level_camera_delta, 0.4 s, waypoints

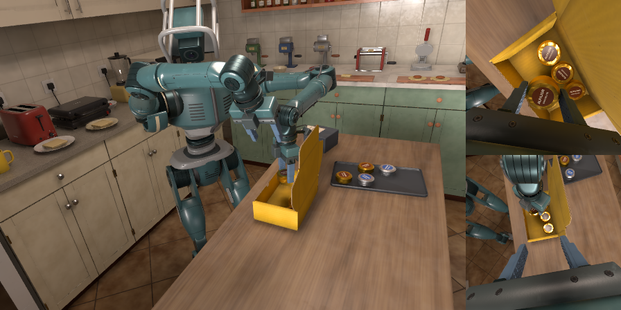R 57 326 734, 29 89 36, 88 -10 -47, 60. L 128 534 877, -1 100 1, 27 2 -96, 56. Base. Camera 1512, -4 45 89, 100 10 0

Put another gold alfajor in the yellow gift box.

R500500500501500500500 L456523432499500500497 B500500500
